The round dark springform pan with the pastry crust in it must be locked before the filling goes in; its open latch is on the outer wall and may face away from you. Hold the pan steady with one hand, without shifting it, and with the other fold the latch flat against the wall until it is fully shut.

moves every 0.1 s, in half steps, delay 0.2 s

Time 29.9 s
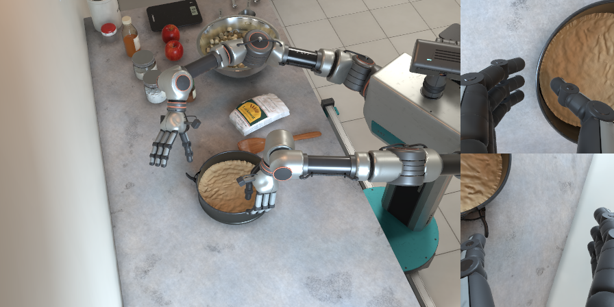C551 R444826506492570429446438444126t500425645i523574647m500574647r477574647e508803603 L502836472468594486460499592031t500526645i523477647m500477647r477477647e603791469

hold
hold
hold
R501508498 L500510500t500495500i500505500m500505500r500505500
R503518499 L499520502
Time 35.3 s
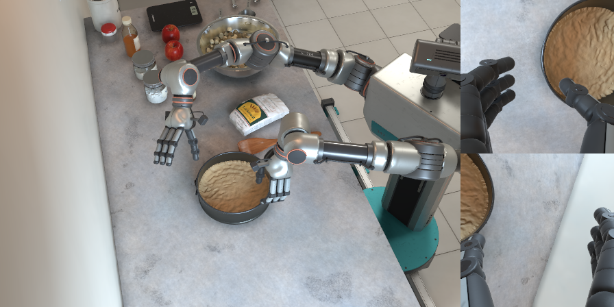C551 R450809494492570430446438444126t500424645i523574647m500574647r477574647e512794591 L512821473467594486460499592055t500537645i523465646m500464647r477465646e611780465

hold
hold
hold
hold
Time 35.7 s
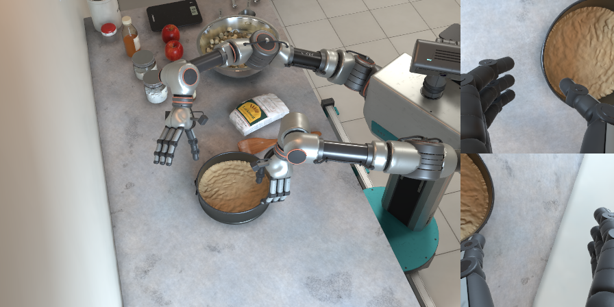C551 R450809494492570429446438444126t500424645i523574647m500574647r477574647e512794591 L512821473468594486460499592055t500537645i523464646m500464647r477464646e611780465

hold
hold
hold
hold
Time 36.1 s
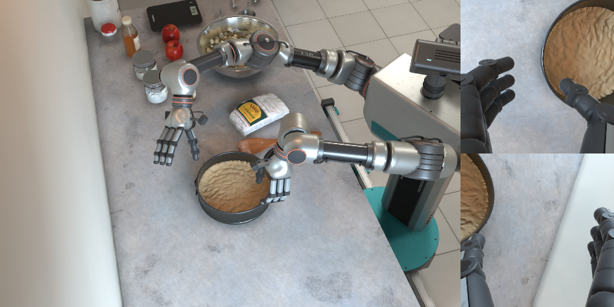C551 R450809494492570429446438444126t500424645i523574647m500574647r477574647e512794591 L512821473468594486460499592055t500537645i523464646m500464647r477464646e611780465

done
